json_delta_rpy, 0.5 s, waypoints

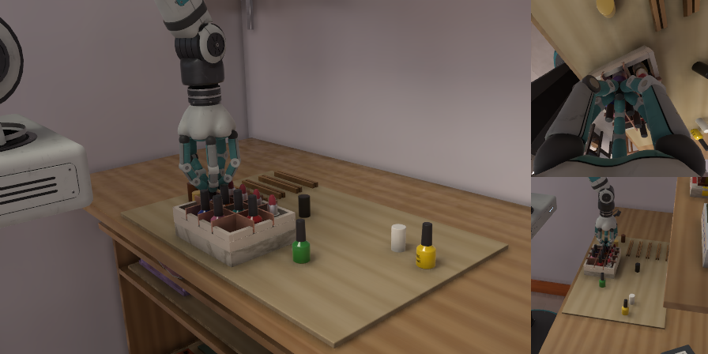R 449 102 965, 0 0 -100, 21 -98 0, 17, tips 0 -16 146, 15 -5 145, 10 13 146, -9 14 146, -15 -5 146. Base. Camera -30 -739 1270, 56 78 -30, 80 -59 -5

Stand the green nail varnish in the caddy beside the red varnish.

{"arm": {"position": {"x": 4.2, "y": -28.0, "z": 30.0}, "rotation": {"roll": 0.0, "pitch": -0.1, "yaw": 0.4}, "grip": 0.15, "thumb": {"thumb_x": 0.0, "thumb_y": -3.2, "thumb_z": 0.0}, "index": {"index_x": 2.7, "index_y": -1.1, "index_z": 0.1}, "middle": {"middle_x": 2.3, "middle_y": 2.9, "middle_z": 0.1}, "ring": {"ring_x": -1.5, "ring_y": 1.6, "ring_z": 0.1}, "little": {"little_x": -2.4, "little_y": -1.1, "little_z": 0.1}}, "base": {"forward": -0.2, "left": -0.2, "turn_left": 0.0}}
